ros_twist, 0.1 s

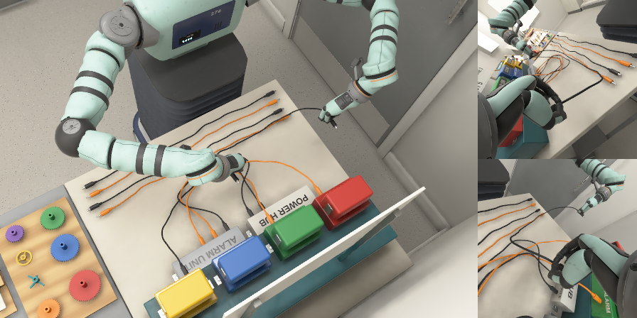R 499 -130 137, 0 0 -100, -1 100 0, 0, tips 14 32 91, 16 44 92, 6 38 53. L 489 191 138, 0 0 -100, -1 100 0, 0, tips 14 -32 90, 16 -44 92, 6 -38 52. Base. Camera 877 -435 1290, -32 27 -91, 51 86 8

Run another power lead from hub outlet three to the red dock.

right_twist: {linear: {x: 0.000, y: 0.000, z: 0.000}, angular: {x: 0.00, y: 0.00, z: 0.00}}
right_gripper: {position: 0.000}
right_thumb: {thumb_x: 0.000, thumb_y: 0.000, thumb_z: 0.000}
right_index: {index_x: 0.000, index_y: 0.000, index_z: 0.000}
right_middle: {middle_x: 0.000, middle_y: 0.000, middle_z: 0.000}
left_twist: {linear: {x: 0.000, y: 0.000, z: 0.000}, angular: {x: 0.00, y: 0.00, z: 0.00}}
left_gripper: {position: 0.000}
left_thumb: {thumb_x: 0.000, thumb_y: 0.000, thumb_z: 0.000}
left_index: {index_x: 0.000, index_y: 0.000, index_z: 0.000}
left_middle: {middle_x: 0.000, middle_y: 0.000, middle_z: 0.000}
cmd_vel: {linear: {x: 0.000, y: 0.000}, angular: {z: 0.00}}
